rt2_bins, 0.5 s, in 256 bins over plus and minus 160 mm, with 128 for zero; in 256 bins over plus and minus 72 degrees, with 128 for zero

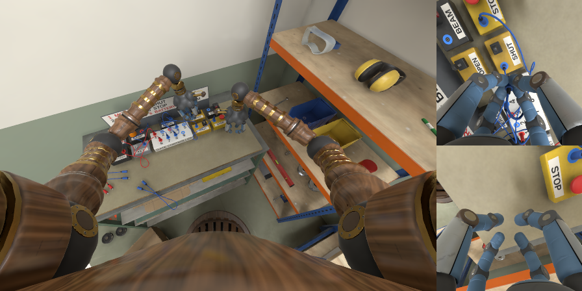R 667 -93 147, 0 1 -100, 71 -70 -1, 34, tips 0 -27 179, 26 0 179, 0 27 178, -26 0 178. L 734 156 184, -4 -20 -98, -70 -69 17, 7, tips 0 11 178, 12 -3 178, -2 -15 180, -13 5 179. Base. Head 0 60. Camera 107 2 918, 49 0 -87, 0 -100 0

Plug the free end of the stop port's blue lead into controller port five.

0 128 128 128 127 128 128 210 128 128 128 128 128 128 128 128 128 128 128 128 149 183 89 160 122 164 255 128 128 128 129 129 128 127 128 127 130 126 126 128 128 128 128 128
